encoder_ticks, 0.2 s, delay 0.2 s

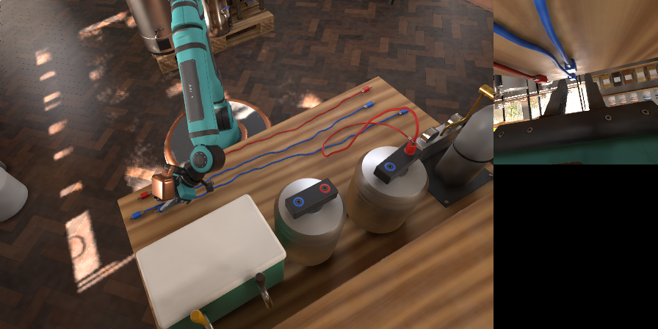R joints 24 -4 132 -67 57 116, 462 -365 43, -11 -80 -59, 99 -13 0, 29. Camera 1039 -292 893, -53 22 -82, 50 86 -10
2318,1998,3550,1285,2701,3363,29

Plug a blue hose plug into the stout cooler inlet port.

2325,2023,3559,1261,2682,3396,29
